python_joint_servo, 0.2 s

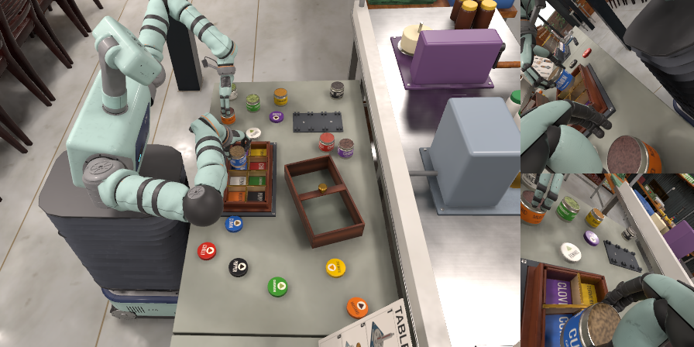R joints 111 53 -79 132 86 -75 89, 419 12 908, 0 0 -100, 71 70 0, 44, tips 13 10 105, 20 66 105, 5 67 105. L joints 59 115 -53 134 151 -54 -51, 358 272 871, 0 0 -100, -9 100 0, 67, tips 13 1 104, 20 -79 105, 5 -79 105. Torso joints 137. Base. Camera 574 -879 1873, -6 64 -77, 100 4 -5
right.servo_j([1.939, 0.925, -1.386, 2.298, 1.507, -1.304, 1.552])
right.gripper.move(0.044)
right.move_thumb(0.013, 0.010, 0.105)
right.move_index(0.020, 0.066, 0.105)
right.move_middle(0.005, 0.067, 0.105)
left.servo_j([1.025, 1.999, -0.930, 2.343, 2.627, -0.943, -0.889])
left.gripper.move(0.067)
left.move_thumb(0.013, 0.001, 0.104)
left.move_index(0.020, -0.079, 0.105)
left.move_middle(0.005, -0.079, 0.105)
torso.move(0.137)
base.move(0.000, 0.000, 0.000)

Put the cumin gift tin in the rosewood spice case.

right.servo_j([1.923, 0.857, -1.407, 2.275, 1.448, -1.319, 1.602])
right.gripper.move(0.029)
right.move_thumb(0.016, 0.048, 0.094)
right.move_index(0.018, 0.047, 0.101)
right.move_middle(0.005, 0.047, 0.099)
left.servo_j([1.026, 1.999, -0.930, 2.344, 2.627, -0.942, -0.889])
left.move_thumb(0.013, 0.000, 0.104)
